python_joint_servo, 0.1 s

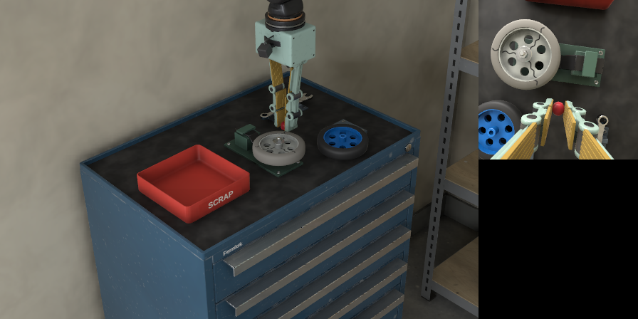R joints -3 51 70 1 60 -87, 981 61 58, -2 1 -100, 100 0 -2, 22. Torso joints 152. Camera -209 1211 1001, 65 -54 -54, -66 -75 -3
arm.servo_j([-0.061, 0.883, 1.223, 0.012, 1.052, -1.515])
arm.gripper.move(0.022)
torso.move(0.152)

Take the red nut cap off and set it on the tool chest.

arm.servo_j([-0.063, 0.894, 1.252, 0.004, 0.997, -1.510])
arm.gripper.move(0.000)
